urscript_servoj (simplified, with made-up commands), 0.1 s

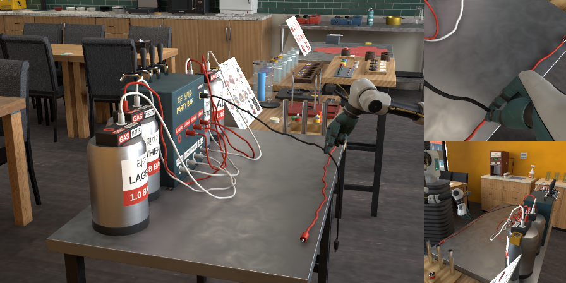R joints 6 22 102 6 -86 106, 470 -381 70, 43 37 -82, 1 -91 -41, 0, tips 15 40 126, 16 56 127, 6 44 65, -10 41 58, -21 40 52. Torso joints 360. Base. Camera 1074 1253 630, -13 -95 -30, -99 13 0
servoj([0.1071, 0.3853, 1.7790, 0.1102, -1.4950, 1.8456])
rq_move(255)
set_thumb([0.015, 0.040, 0.126])
set_index([0.016, 0.056, 0.127])
set_middle([0.006, 0.044, 0.065])
set_ring([-0.010, 0.041, 0.058])
set_little([-0.021, 0.040, 0.052])
set_torso([0.360])
set_base([0.000, 0.000, 0.0000])

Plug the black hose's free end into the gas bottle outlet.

servoj([0.1089, 0.3843, 1.7787, 0.1096, -1.4966, 1.8446])
set_thumb([0.017, 0.062, 0.118])
set_index([0.020, 0.035, 0.119])
set_middle([0.006, 0.045, 0.063])
set_ring([-0.010, 0.041, 0.057])
set_little([-0.021, 0.041, 0.051])
